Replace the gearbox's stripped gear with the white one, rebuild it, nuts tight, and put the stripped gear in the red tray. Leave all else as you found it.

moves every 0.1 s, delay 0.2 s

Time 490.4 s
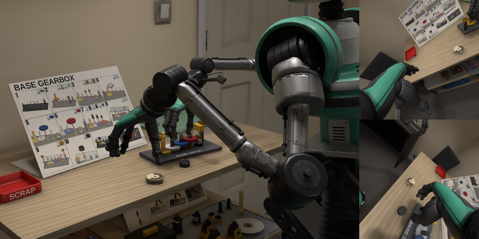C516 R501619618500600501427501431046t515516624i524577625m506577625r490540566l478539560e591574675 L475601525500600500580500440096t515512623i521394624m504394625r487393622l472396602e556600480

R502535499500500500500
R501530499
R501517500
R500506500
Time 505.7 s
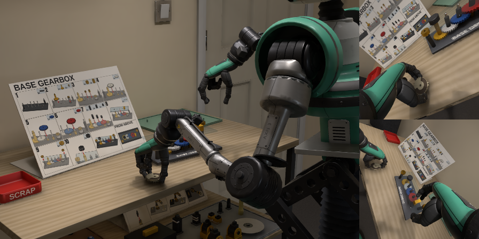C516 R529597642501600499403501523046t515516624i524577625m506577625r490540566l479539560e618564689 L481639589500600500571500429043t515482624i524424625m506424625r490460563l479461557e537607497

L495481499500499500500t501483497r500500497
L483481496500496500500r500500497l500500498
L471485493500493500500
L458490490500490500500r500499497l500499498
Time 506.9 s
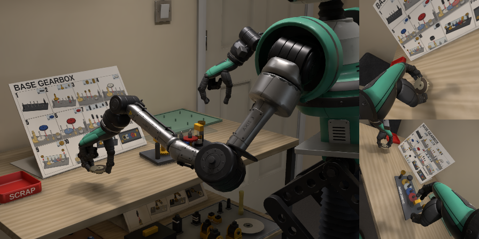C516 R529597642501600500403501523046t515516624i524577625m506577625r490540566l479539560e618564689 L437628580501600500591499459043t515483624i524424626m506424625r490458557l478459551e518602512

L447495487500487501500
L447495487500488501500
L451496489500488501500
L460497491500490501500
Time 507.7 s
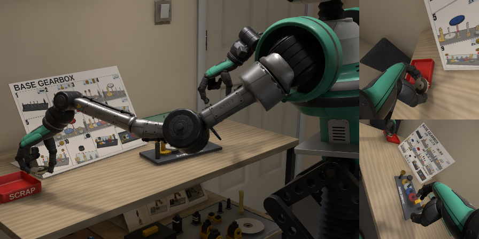C516 R529597642501600499403501523046t515516624i524577625m506577625r490540566l479539560e618564689 L402625572501600500599499486043t515483624i524424626m506424625r490458556l478458551e502587530

hold
L500500500 B502505497
B505517491
B510533484
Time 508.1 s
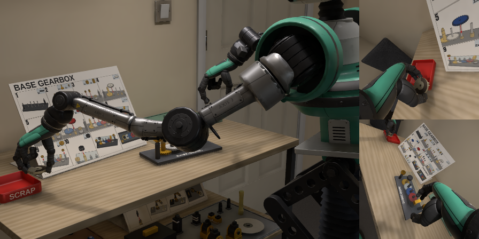C516 R529597642500600499403501523046t515516624i524577625m506577625r490540566l479539560e618564689 L402625573500600500599500486043t515483624i524424626m506424625r490458556l478458551e501588530

B514544479
B516548477
B514544478
B511532484
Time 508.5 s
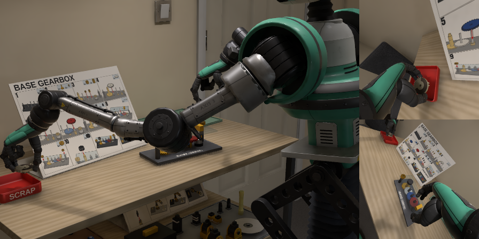C516 R519597635501600500404501528046t515516624i524577625m506577625r490540566l479539560e611564679 L388626574500600500598500481043t515483624i524424626m506424625r490458556l478458551e485588526

R504499503500500501500 B505516492
hold
hold
hold
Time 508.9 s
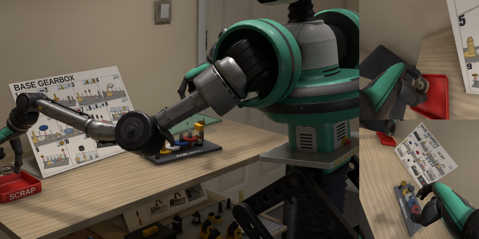C516 R513597633501600500405501531046t515516624i524577625m506577625r490540566l479539560e607564673 L381626575500600500598500478043t515483624i524424626m506424625r490458556l478458551e477588525

hold
hold
hold
hold
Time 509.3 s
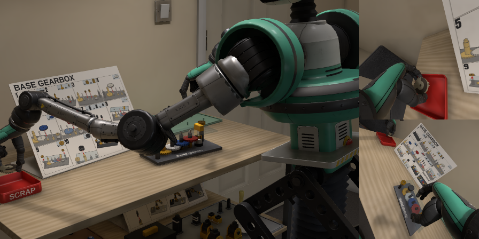C516 R513597633500600500405500531046t515516624i524577625m506577625r490540566l479539560e607564673 L381626575500600500598500478043t515483624i524424626m506424625r490458556l478458551e477588525

L505505498
L507512495
L506518494
L504519496t502483497r500499499
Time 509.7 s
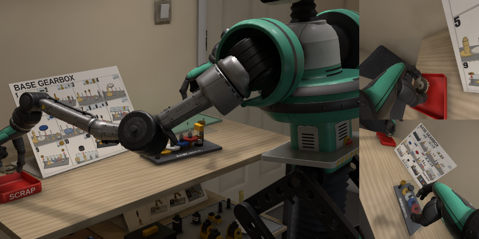C516 R514597633500600500405500531046t515516624i524577625m506577625r490540566l479539560e607564673 L383628575500600500598500478043t515483624i524424626m506424625r490458556l478458551e478589523

L503518499
L501516500
L500509500
hold
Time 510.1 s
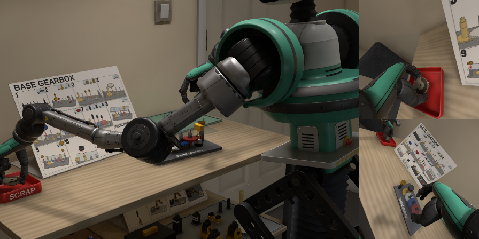C516 R514597633500600500405500531046t515516624i524577625m506577625r490540566l479539560e607564673 L384635574500600500598500478043t516483624i524424626m506424625r490457556l478458551e480592522

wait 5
L500499499
hold
hold
hold
L500501500
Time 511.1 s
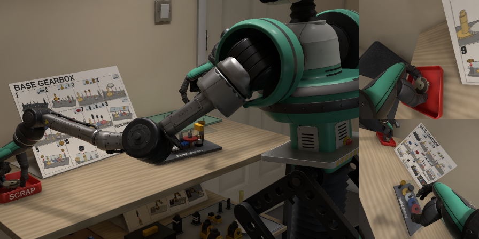C516 R514597633500600500405500531046t515516624i524577625m506577625r490540566l479539560e607564673 L384636573500600500598500478043t516483624i524424626m506424625r490457556l478458551e480592522

L500503500
L500504500
L500505500
L500505500t500482497
L500505500
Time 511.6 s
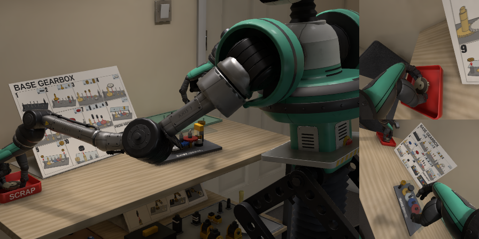C516 R514597633500600500405500531046t515516624i524577625m506577625r490540566l479539560e607564673 L384638573500600500598500478043t516483624i524424626m506424625r490457556l478458551e480592523

L500500500
hold
hold
hold
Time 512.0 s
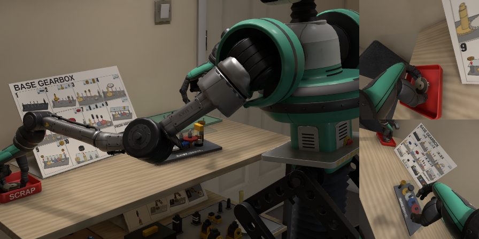C516 R514597633500600500405500531046t515516624i524577625m506577625r490540566l479539560e607564673 L384638574500600500598500478043t516483624i524425626m506425625r490457556l478458551e480592523

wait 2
Lt500484498i499508499m500508498
Lt500493499i500504499m500504499
Lt500501500i500499500m500499500
hold
Lt500501500i500498500m500498500
Lt500502500i500498500m500498500
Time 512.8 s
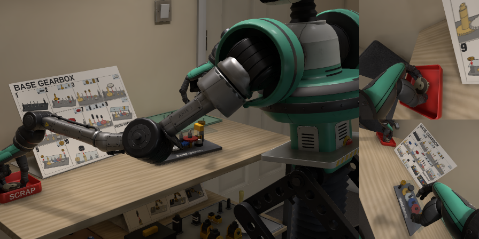C516 R514597633500600500405500531046t515516624i524577625m506577625r490540566l479539560e607564673 L384638573500600500598500478048t515486624i524422626m506422625r490457556l478458551e480592523

Lt500504500i500496500m500496500
L500499500t500506500i500493500m500494500r500502504l500502504
Lr500501503l500501503
Lr500502507l501502506
Lt500501500r500501504
Lm500499500l500500503
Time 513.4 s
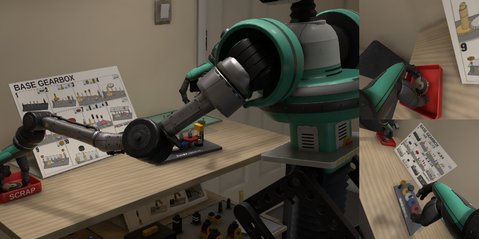C516 R514597633500600500405500531046t515516624i524577625m506577625r490540566l479539560e607564673 L384638574500600500598500478059t515491624i524416626m506417625r490459559l478460554e480592523

Lr500500502l500500502
L500491500r500500502l500500502
L500479500r500500502
L501468500r500500502
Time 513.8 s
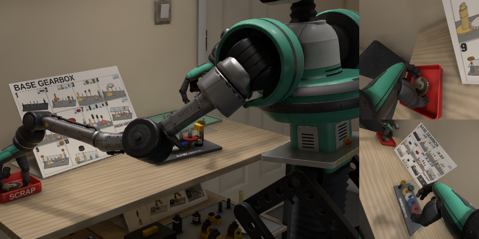C516 R514597633500600500405500531046t515516624i524577625m506577625r490540566l479539560e607564673 L384638574500600500598500478060t515491624i524415626m506416625r490460563l478460558e480592523

L504464500r500500502l501500501
L515465499
L529468498
L541472497
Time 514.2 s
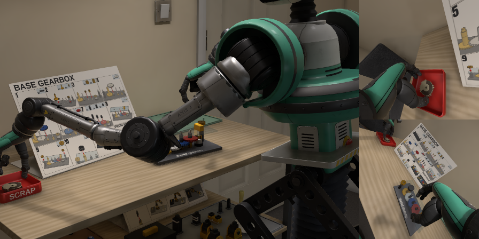C516 R514597633500600500405500531046t515516624i524577625m506577625r490540566l479539560e607564673 L385625573500600500598500478061t515491624i524415626m506416625r490460566l479461559e479591520

L547474497
L549475496
L549476497
L542480498499501499500
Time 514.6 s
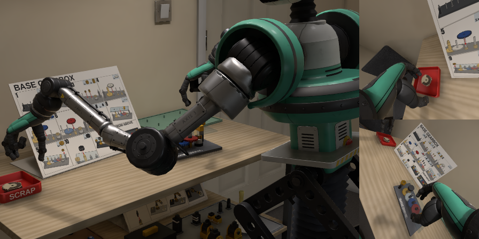C516 R514597633500600500405500531046t515516624i524577625m506577625r490540566l479539560e607564673 L402614572499600500598501478061t515491624i524415626m506416625r490460566l479461560e485597510

L533484498
L520490498
hold
hold
